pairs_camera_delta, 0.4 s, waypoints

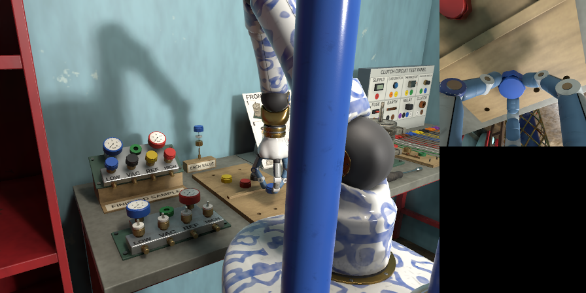R 151 113 899, 2 96 29, 89 11 -45, 30, tips 0 -24 145, 19 11 145, -19 11 145. Base. Camera 407, -1 -96 -29

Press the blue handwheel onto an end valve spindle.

position x=-123 y=-8 z=-80 rotation rx=-0.1 ry=-12.8 rz=-3.9 grip=-15 thumb thumb_x=+0 thumb_y=+16 thumb_z=-7 index index_x=-18 index_y=-11 index_z=-9 middle middle_x=+18 middle_y=-11 middle_z=-10 | base forward=+0 left=+0 turn_left=+0.0
